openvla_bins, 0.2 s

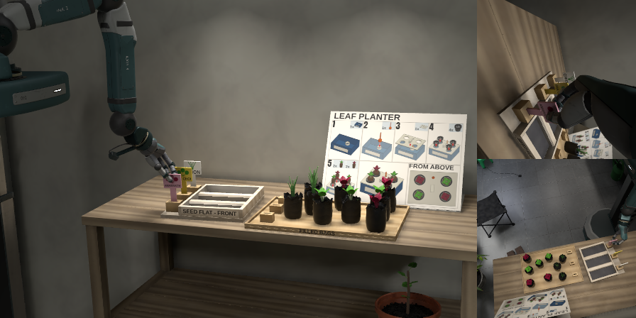R -205 56 2102, 54 84 7, 19 -20 96, 3, tips 15 35 124, 21 54 125, 4 52 125. Base. Camera 634, -4 -97 -22

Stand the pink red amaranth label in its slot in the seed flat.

127 117 125 128 128 128 64 128 121 128 128 136 128 128 138 128 128 128 128
